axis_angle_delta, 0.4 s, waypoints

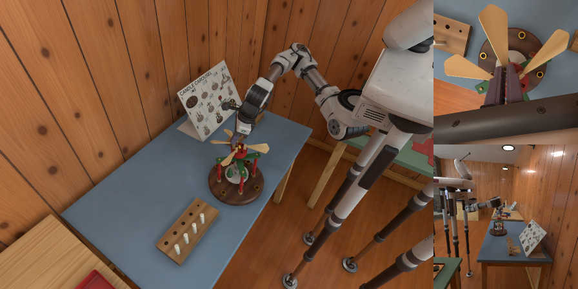R 582 211 281, 25 15 -95, 51 -86 0, 5. Base. Camera 228 832 990, 40 -57 -72, -81 -58 0

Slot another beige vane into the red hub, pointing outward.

position: 0.0 0.0 -1.5; gripper: 0.0
